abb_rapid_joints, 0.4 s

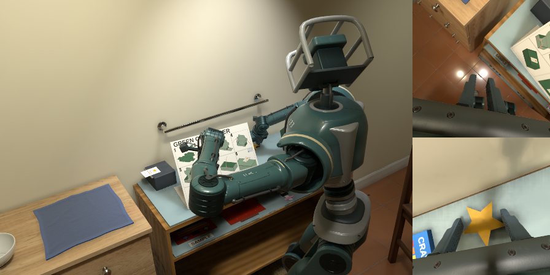R joints 45 66 -73 79 42 -48 73, 503 -536 786, 41 -34 -85, -64 -77 0, 70. L joints 105 64 -99 134 79 -81 71, 396 222 1038, 35 -2 -94, 0 -100 2, 20. Torso joints 423. Base. Camera -173 1117 1765, 45 -77 -46, -88 -47 -7
T_ROB_R: MoveAbsJ [45.0,66.4,-72.5,78.8,42.3,-47.6,72.7], vmax, fine, tool0;
T_ROB_R: g_MoveTo 69.8;
T_ROB_L: MoveAbsJ [105.1,64.0,-98.6,133.9,79.4,-81.2,70.8], vmax, fine, tool0;
T_ROB_L: g_MoveTo 20.0;
Set_torso [422.9];
Set_base [0.0,0.0,0.0];

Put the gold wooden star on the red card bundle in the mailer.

T_ROB_R: MoveAbsJ [44.9,66.3,-72.5,78.7,42.1,-47.6,72.9], vmax, fine, tool0;
T_ROB_R: g_MoveTo 64.8;
